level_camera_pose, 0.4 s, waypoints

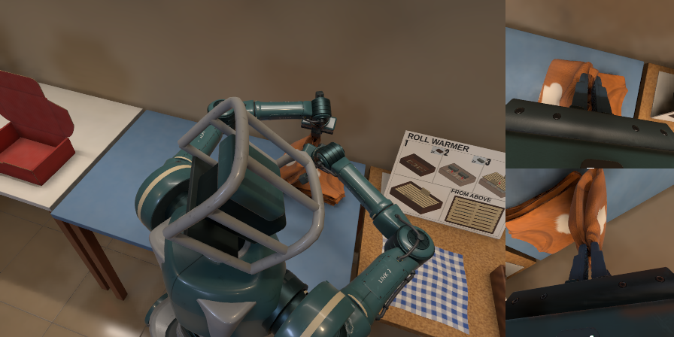R 223 789 787, -8 75 66, -89 -35 29, 7. L 269 789 934, 17 85 50, 95 -1 -31, 8. Base. Camera 1808, 3 73 68, 100 -4 0
R556697447492575566411465529007 L567697483517585550595499469008 B500500500

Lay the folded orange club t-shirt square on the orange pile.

R574717444495571570411465529006 L585717481519581556595499469006
